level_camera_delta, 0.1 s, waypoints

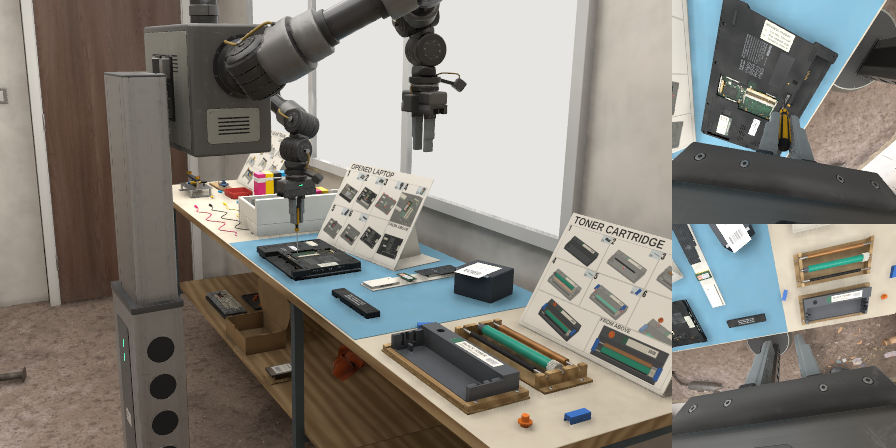R 195 215 1612, 0 100 0, 48 0 -88, 30. L -116 501 2097, 0 100 0, -79 0 -61, 14. Base. Camera 1457, 0 24 97, 100 0 0

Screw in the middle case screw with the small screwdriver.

R501501500499501501500 L499500498500389500486 B500500499
